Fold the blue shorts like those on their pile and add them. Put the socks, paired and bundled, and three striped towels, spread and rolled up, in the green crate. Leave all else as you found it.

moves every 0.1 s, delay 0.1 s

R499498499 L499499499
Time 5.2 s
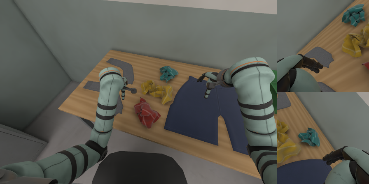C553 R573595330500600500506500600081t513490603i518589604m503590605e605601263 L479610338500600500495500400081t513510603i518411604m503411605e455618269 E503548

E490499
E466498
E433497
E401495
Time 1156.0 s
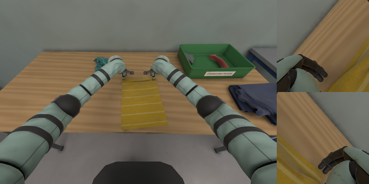C552 R523626385500600500497500600035t513516605i518563605m503563605e565584298 L475626385499600500497500400035t513485605i517437606m504437605e432583299 E500543

R501491496e502495502 L500491496e497495502
hold
L500497498
hold
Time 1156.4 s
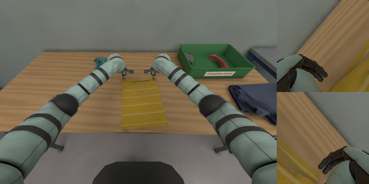C552 R523624384500600500497500600035t513516605i518563605m503563605e567583299 L475624384499600500497500400035t513485605i517437606m504437605e431582299 E500543

hold
R499501501499497500500 L502501495500497499500
R499505504499494500500 L503505492500494499500
R500507503500494500500 L502508493500494500500
R500508501501495500500 L501508496500495500500
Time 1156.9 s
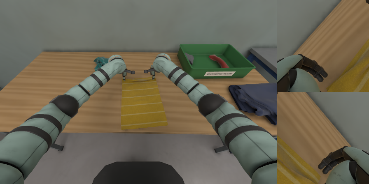C552 R523625385500600499492501600035t513516605i518563605m503563605e566582299 L475625382500600500501500400035t513485605i517437606m504437605e431584298 E500543

R501510499 L501509497500497500500
R501510498 L500510498
R500505498500500500500 L500506498
hold
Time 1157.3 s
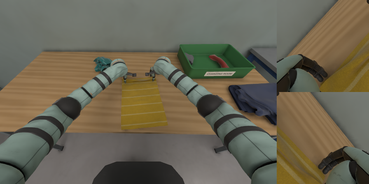C552 R523629386500600500488500599035t513516605i518563605m503563605e565584299 L476629382500600500506500400035t513485605i517437606m504437605e433586298 E500543

hold
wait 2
R500499499
R501501499 L499501499
R501503498 L499503499
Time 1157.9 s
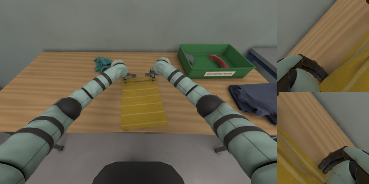C552 R523631386500600500488500599035t513516605i518563605m503563605e565584299 L476631382500600500506500400035t513485605i517437606m504437605e433586297 E500543

R501503498 L500502499500499500500
R500501498 L500501499
R500500498
R500500498 L499499498
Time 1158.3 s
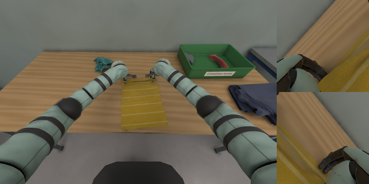C552 R523632386500600500488500599035t513516605i518563605m503563605e565584298 L476632382500600500507500400035t513485605i517437606m504437605e433586297 E500543

R500501499 L499500498
R500502499
L500500499
Li501500499
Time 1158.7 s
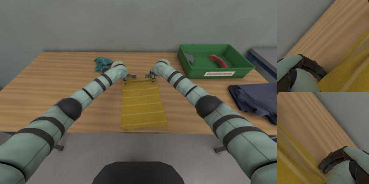C552 R523633386500600500488500599035t513516605i518563605m503563605e564584299 L476632382500600500507500400035t513484605i517437606m504437605e433587298 E500543

hold
Lt500499500m499500500
L500500499
hold
Rt500504500i500498501m500497501 Lt500497500i499502501m500503500
Rt500506500i500496500m500495500 Lt500495500i499504501m500505500
R500501498i500495500 L500501500t500495500
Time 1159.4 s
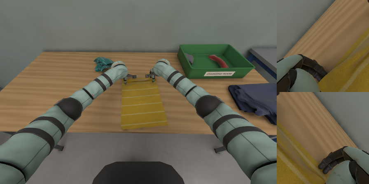C552 R523633386500600500488500599034t513516605i518562605m503563605e564584299 L476633382500600500507500400034t513484605i518437605m503438605e434586298 E500543

Rt500505500i500494500m500495500 Lt500495500i500506500m500505500
Rt500505500i500495500m500495500 Lt500495500i500506500m500505500
R500502499t500505500i500495500m500495500 Lt500495500i500507500m500505500
Rt500505500i500494500m500495500 Lt500495500i500507500m500505500
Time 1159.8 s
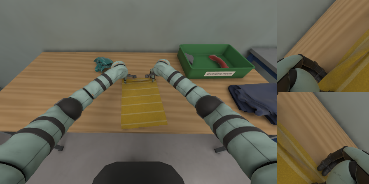C552 R523633386500600500488500599023t513521605i518557606m503557605e564584299 L476632382500600500507500400024t513479605i518442606m503444605e434586298 E500543

Rt500505500i500494500m500495500 Lt500495500i500507500m500505500
Rt500506500i500494500m500495500 Lt500494500i500507500m500505500
R501501499t500506500i500494500m500495500 L499501499t500494500i500508499m500505500
R501502499t500507500i500494500m500495500 Lt500494500i500508499m500505500
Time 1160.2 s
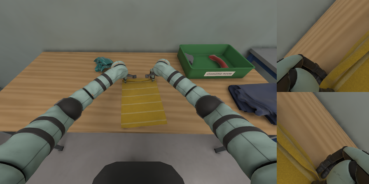C552 R523633386500600500488500599013t512525605i518551606m503551605e564584299 L476632383500600500507500400012t513474605i518449606m503450605e434586298 E500543

Rt500507500i500493500m500495500 Lt500494499i500508499m500505500
Rt500505499i500493499m500494500 L500501499t500493499m500506500
R500502499t500503499i500492498m500493499 L500501499t500492500i500506499m500506500
Rt501510497m500496498 Lt500498499i500506498m501506499
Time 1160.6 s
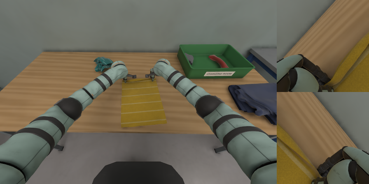C552 R523633386500600500488500599007t513528606i518546606m503548606e564584299 L476632382500600500507500400003t513471605i518456606m503455606e434586298 E500543

Rt502521494i499489496m501494497 Lt500491497m501504498
Rt503530488i498485493m501492495 Lt501480493i498512495m501508496
Rt503531487i497483492m501491495 Lt503470488i497516492m501510495
Rm501490495 Lt503468486i497517491m501511494
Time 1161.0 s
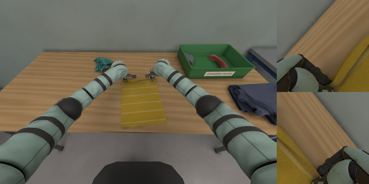C552 R523633386500600500488500599003t513529606i518542606m503547606e564584299 L476632382500600500507500400000t513472606i518459605m503458606e434586298 E500543

hold
hold
Lm502510495
hold
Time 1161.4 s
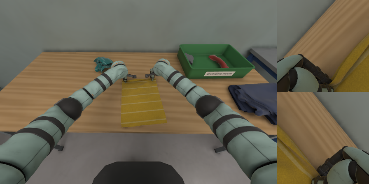C552 R523633386500600500488500599002t514530606i518542605m504548606e564584299 L476632382500600500507500400000t513470606i519458605m502458606e434586298 E500543

hold
hold
L499502499
hold
hold
R500503499
hold
R500502498
hold
R501502499
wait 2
R501494498503501500500 L499494500503501500500
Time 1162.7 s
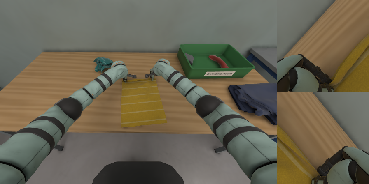C552 R523633386500600500488500599002t514530606i519542605m504548606e564584299 L476632382500600500507500400000t513470606i519458605m502459606e434586298 E500543

R501485497505501501500 L499485500505502500500
R501474497508501501500 L499474501508503501500
R501467496510502501500 L500467500510503501500
R500464496512502501500 L500465500512503500500
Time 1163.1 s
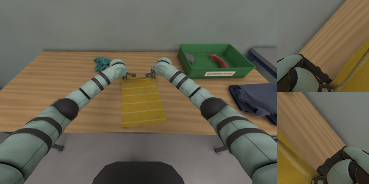C552 R524625385499600509490491599002t514530606i519542605m504548606e569586297 L476625383499600509504509400000t513470606i519458605m502459606e430586297 E500543

R500466497512502501500 L499466501512503500500
R501467499512502501500 L499467503512503500500
R500467500512501501500 L499467503512503500500
R500467499512502501500 L500466502512503500500e489493501
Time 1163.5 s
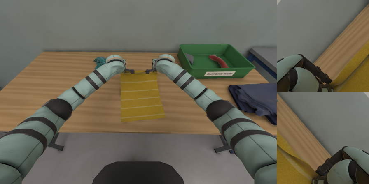C552 R524610386498596528493472596000t514531605i519542606m504545605e574587296 L476610385500596527499527404000t513470606i519458605m502459606e425586296 E500543

R500466499512502501500t502528487 L499466502513503500500
R501466500512501501500e506495502 L499466503512503499500
R500469500511501501500 L500469503511502499500
R500481500507500500500 L500481501507501500500
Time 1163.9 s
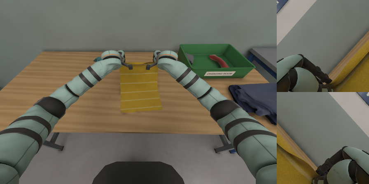C552 R524595386497590544495455589000t514531605i519543606m504545605e577586295 L475595387503590544495544410000t513470606i519458605m502459606e420583297 E500543

hold
L500498499
hold
hold
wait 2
